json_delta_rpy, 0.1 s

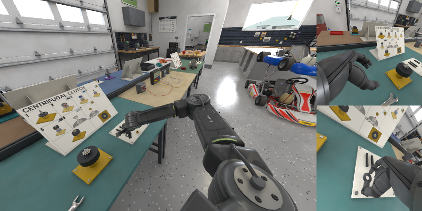R 568 -211 48, 1 0 -100, 100 -8 1, 13, tips 14 21 91, 15 55 92, 5 38 54, -9 35 48, -18 35 44. L 432 230 202, 19 -72 -67, -97 -26 0, 46, tips 13 -10 105, 20 -68 105, 5 -69 106, -8 -33 55, -18 -33 50. Base. Camera 120 -59 545, 63 -55 -55, -66 -75 0

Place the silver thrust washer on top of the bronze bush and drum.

{"right": {"position": {"x": -2.0, "y": 21.2, "z": 10.5}, "rotation": {"roll": 0.0, "pitch": 0.0, "yaw": 2.7}, "grip": 0.00}}
